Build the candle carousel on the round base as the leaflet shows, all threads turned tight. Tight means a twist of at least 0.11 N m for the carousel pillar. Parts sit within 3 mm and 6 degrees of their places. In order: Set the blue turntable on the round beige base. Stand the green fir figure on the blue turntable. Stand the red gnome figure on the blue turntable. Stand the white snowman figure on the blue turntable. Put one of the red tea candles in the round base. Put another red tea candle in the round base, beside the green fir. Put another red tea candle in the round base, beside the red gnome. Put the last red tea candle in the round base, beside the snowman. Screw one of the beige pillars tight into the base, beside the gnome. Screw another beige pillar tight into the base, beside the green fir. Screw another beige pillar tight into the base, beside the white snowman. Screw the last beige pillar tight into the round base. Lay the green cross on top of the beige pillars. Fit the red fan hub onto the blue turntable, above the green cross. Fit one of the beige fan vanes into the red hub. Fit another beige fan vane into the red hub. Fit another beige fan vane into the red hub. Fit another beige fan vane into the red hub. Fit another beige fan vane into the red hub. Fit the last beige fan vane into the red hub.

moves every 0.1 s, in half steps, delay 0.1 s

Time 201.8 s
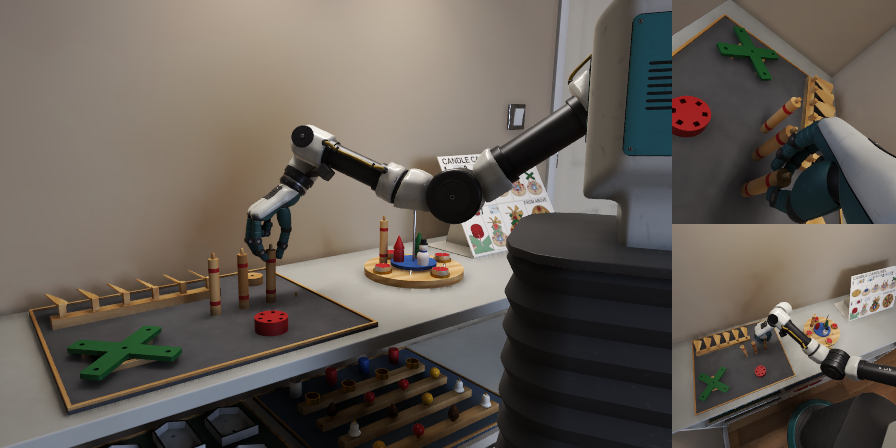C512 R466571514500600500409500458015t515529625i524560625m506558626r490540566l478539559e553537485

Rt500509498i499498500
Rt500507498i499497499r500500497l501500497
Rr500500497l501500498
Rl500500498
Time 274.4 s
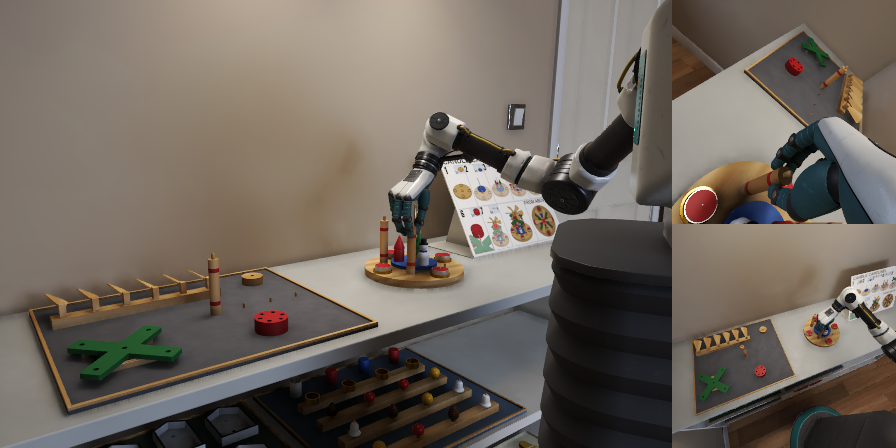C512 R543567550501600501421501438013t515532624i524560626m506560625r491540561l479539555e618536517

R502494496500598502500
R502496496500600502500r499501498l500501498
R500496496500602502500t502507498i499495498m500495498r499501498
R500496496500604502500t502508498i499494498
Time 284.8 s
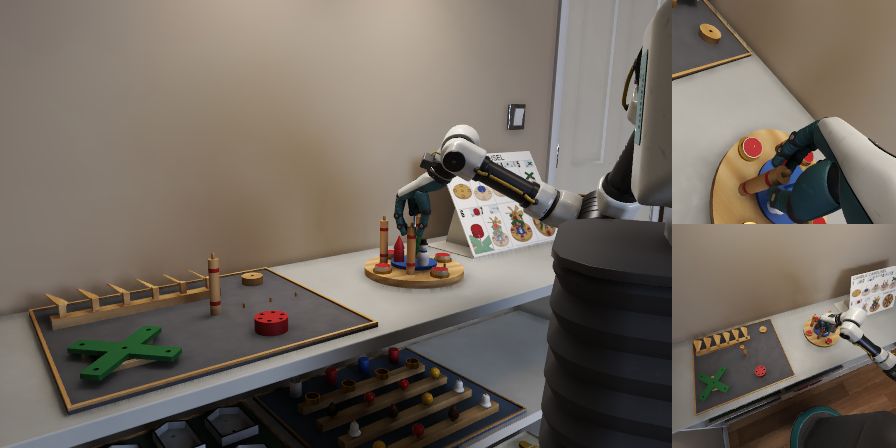C512 R543567549501600502425500566019t515530624i524564626m506564625r490539559l478540553e627552501

R500496498498394500500l500499504
R500494498498396500500r500500502
R498494500498398500500t500505500i499496500m500496500r500501504l500500503
R498494500498394500500m500500501r500501504
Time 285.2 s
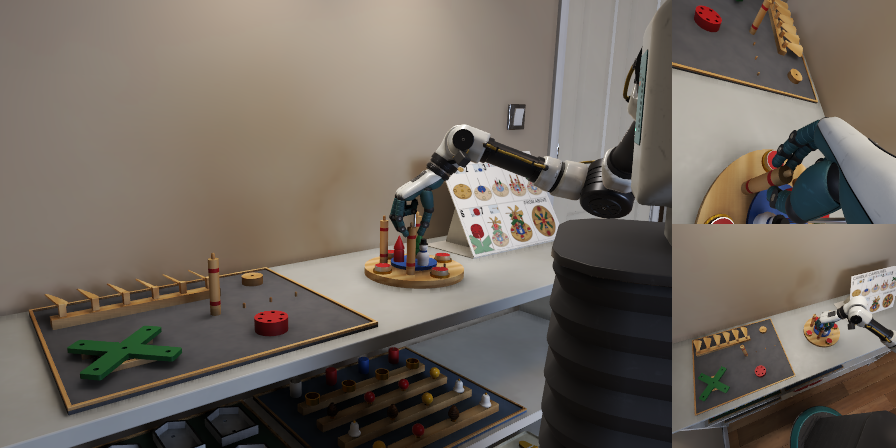C512 R544567549501600502401502490019t515530624i524564625m506564625r490539563l479539558e636538515

R498496500498394500500t500505500i500496500m500501500
R498496496498420502500t500501500i500499500m500499500
R498494496500460502500t500505498i499497499m500496498r500500499l500500499
R502496496500488500500t500510496i499496498m500494498r500500497l501500497
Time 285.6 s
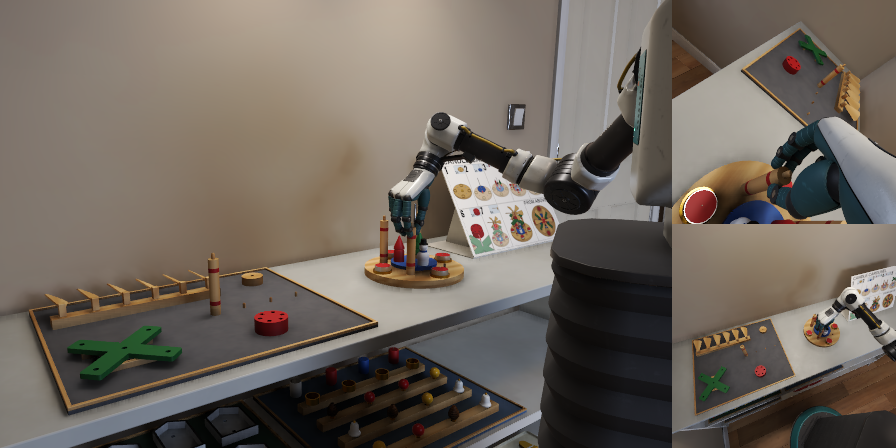C512 R543567549500600501424500435015t516532625i524562626m506563625r490540566l479539560e619536518

R502496498t500509497
Rr500500497l501500497
Rr500500497
R500494496502514500500l500500498
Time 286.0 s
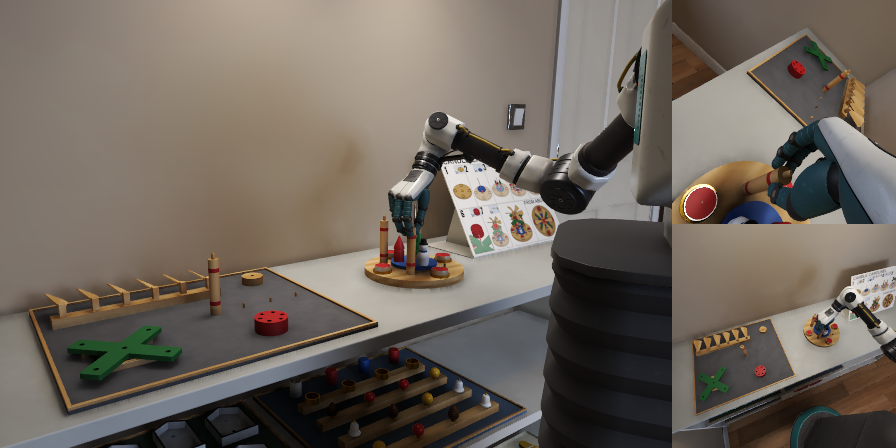C512 R543567549500600501426500433013t516533624i524561625m506561625r490540563l479539557e617536517

R502496498502550500500r500500497l500500498
R502494498500584500500l500500498
R502494496500600502500r500501497l500501498
R502496496500602502500t501509498i499496499l500501498
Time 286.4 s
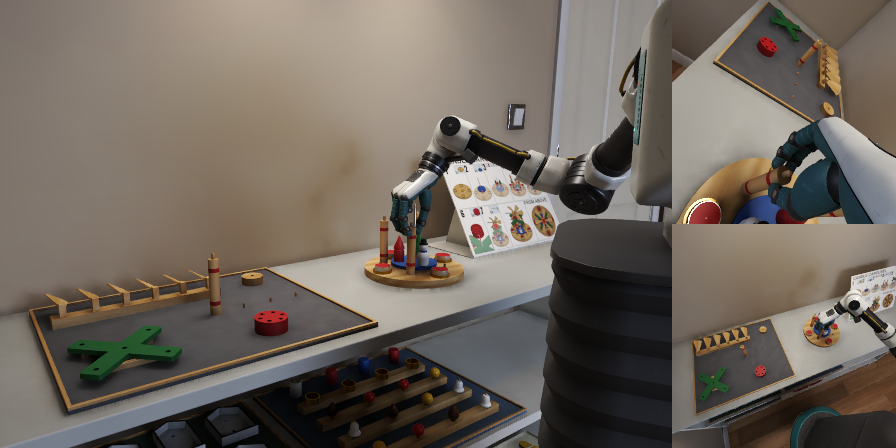C512 R543567549501600501406501466013t515533624i524561625m506561625r490540559l479540554e627536517

R500496496500602502500m500496499l500501498
R500496496500602502500r499501499l500501498
R498496496502606502500
R498496496502608502500
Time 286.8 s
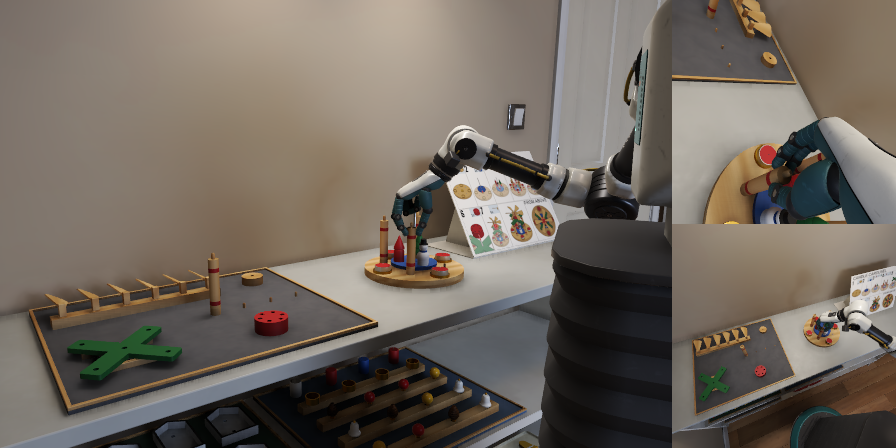C512 R543567549500600501406500534013t515534624i524561625m507561625r490541557l478541552e636541512

R498496496500612502500m499495498r500501499
R498496498500614500500
R498496498500616498500
R498496498500618498500
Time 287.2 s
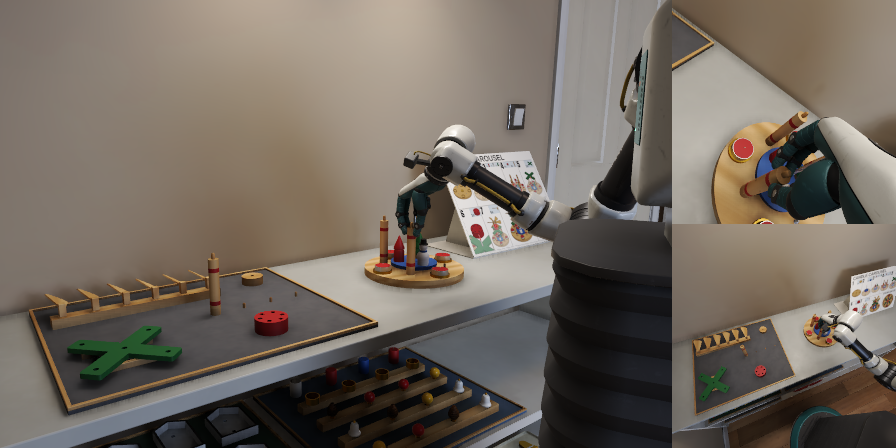C512 R543567549499600501455499590012t515533625i524561625m506560625r490542556l478541551e619557494

R498496496500612498500t501507498i500497499m500498499
R500496496500538498500t501503499i500499500m500499500
R500496498500452498500t500499500i500501500m500501500
R504498500500396498500t501497500i500503500m500503500
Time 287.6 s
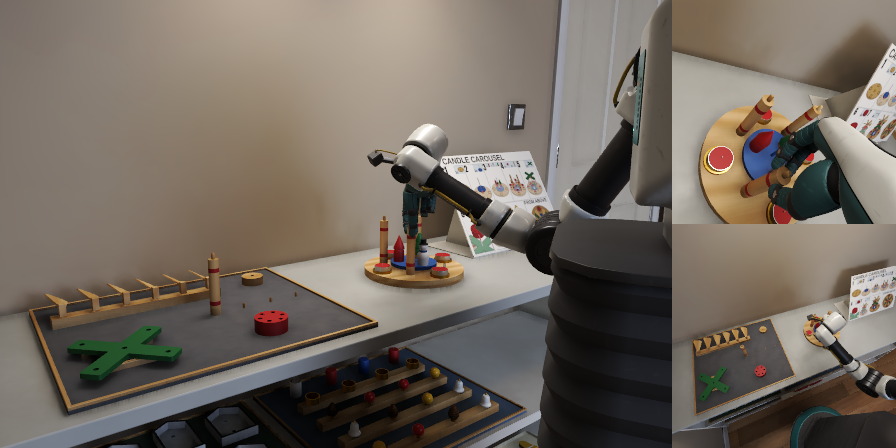C512 R543567549500600501502499600013t515532625i524561625m506560625r490542556l478541551e599558484

R504498498500382498500i500503500
R502498496500384498500i500502500
R498496494500386498500t500499500i500499500r500500501
R498496494498388498500i500499500r500498503l501498503
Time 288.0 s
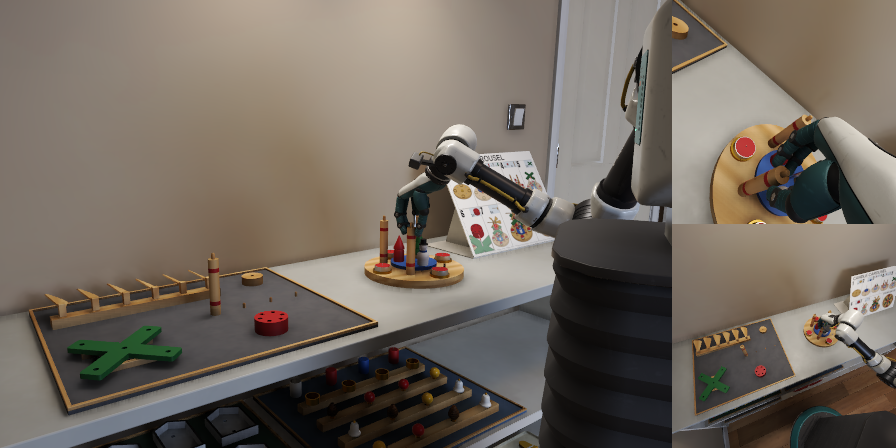C512 R543567549501600502432499573019t515530625i524564625m506563625r490542556l478541551e621556497

R500496496498390500500i500500501r500498506l500498505
R502498498498392500500i500501500r500499505
R500498500498396500500l500500503
R498496500498396500500t500506500i500494500m501500500r500500505l501500504
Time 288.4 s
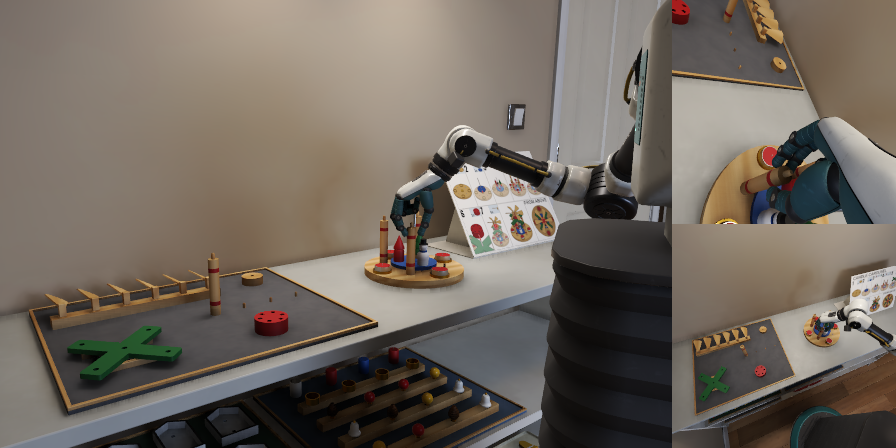C512 R544567549501600502400501508020t515529625i524564625m506564625r490540562l478539556e637540513

R498496500498394500500i500496500m501500500r500500504
R498496498498394500500t500506500i500501500
R500496498498448500500t500502499i499497499
R500494496498526500500t500505498i499494499m500498499r500500499l500500499
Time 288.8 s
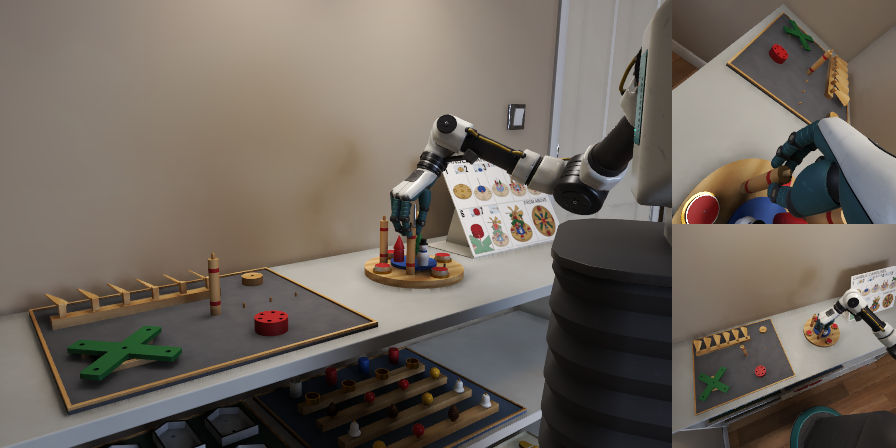C512 R543567550500600502418501443015t516533625i524563626m506564625r490540566l479539559e624536517

R504496496500584500500t500509497i499493499m500496499r500500497l500500497
R504494494500602502500t500508498i499495499m500498499
R502496496500602502500t502507498r500500497l501500497
R498496496500602502500t503507498i499494498m500497499r500500497
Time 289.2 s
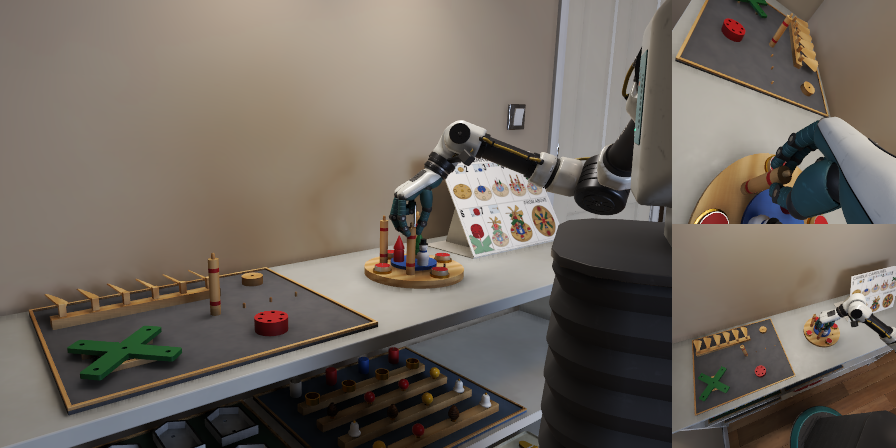C512 R544567549501600501400501491013t514534624i524562626m507563625r490540563l479539557e634537517

R498496496500604502500t503508498m499495499l501501498
R498496496502608502500r500500497l500501498
R498496498502610502500l500500498
R498496498500614500500t503509498i498494498m500498499r500501497l500500498
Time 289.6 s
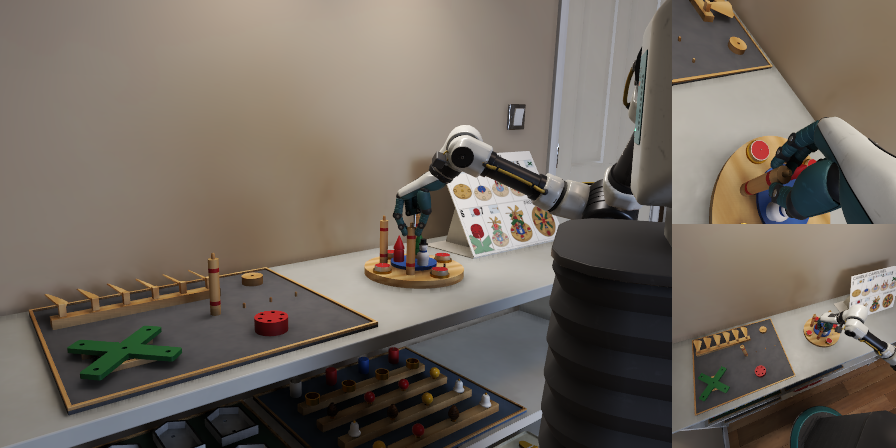C512 R543567549500600501419499559012t515534624i525561626m506561625r490540560l479540554e633547507

R498496498500614500500t503509497l500501498
R498498498500616498500
R498498498500620498500t502509497r500501498l500501499
R498496498500580498500t501505499i499497499r500500499
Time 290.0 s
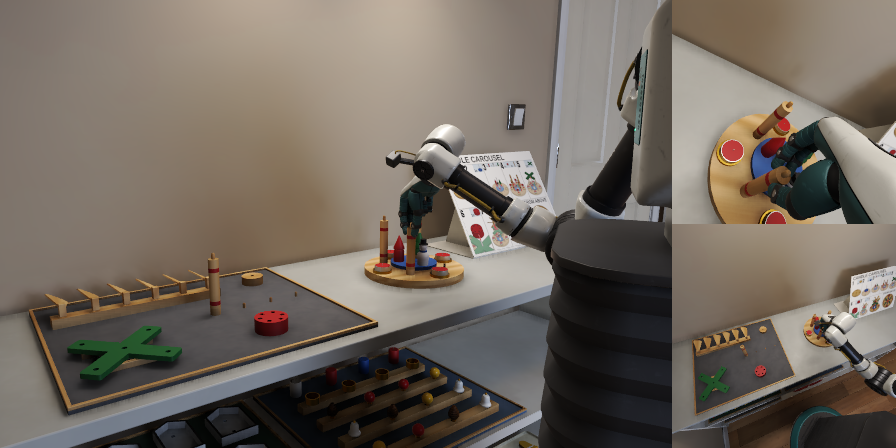C512 R543567549499600501484499599013t516533624i524561626m506561624r490541557l479541552e609559488

R500496498502492496500t500501500i501500500m500500501r500500501l500499501
R502496500500420496500t501498500i500502500m500502500l500499501
R504496498500388498500t501497500i500504500m500504500r500500501
R504496498500382498500i500504500m500503500
